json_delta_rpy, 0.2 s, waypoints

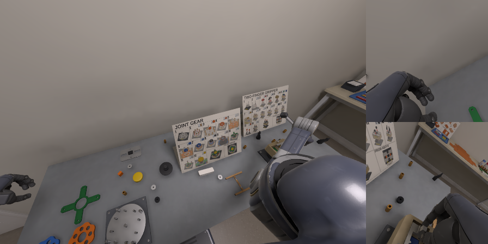R 276 -742 142, 4 -2 -100, -3 -100 2, 0, tips 15 37 125, 16 57 126, 7 44 65, -10 42 57, -22 41 52. L 411 440 253, 17 3 -98, -97 -17 -17, 18, tips 15 -30 124, 24 -64 125, 6 -63 126, -10 -40 66, -21 -39 59. Base. Head -20 46. Camera 108 -28 725, 65 -24 -72, -34 -94 0

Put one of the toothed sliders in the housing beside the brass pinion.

{"right": {"position": {"x": 0.0, "y": -0.2, "z": -1.3}, "thumb": {"thumb_x": 0.9, "thumb_y": 8.3, "thumb_z": -2.3}, "index": {"index_x": 1.1, "index_y": -8.0, "index_z": -2.5}, "middle": {"middle_x": -0.1, "middle_y": -0.1, "middle_z": -0.2}, "ring": {"ring_x": -0.2, "ring_y": 0.2, "ring_z": -0.2}, "little": {"little_x": 0.4, "little_y": 0.0, "little_z": -0.1}}, "left": {"position": {"x": 0.0, "y": 0.1, "z": 0.0}, "rotation": {"roll": -0.1, "pitch": 0.0, "yaw": 0.0}, "thumb": {"thumb_x": 0.2, "thumb_y": -0.2, "thumb_z": 0.0}, "ring": {"ring_x": -0.1, "ring_y": 0.6, "ring_z": -0.8}, "little": {"little_x": 0.6, "little_y": 0.7, "little_z": -0.7}}, "base": {"forward": -0.1, "left": -0.2, "turn_left": 0.0}}
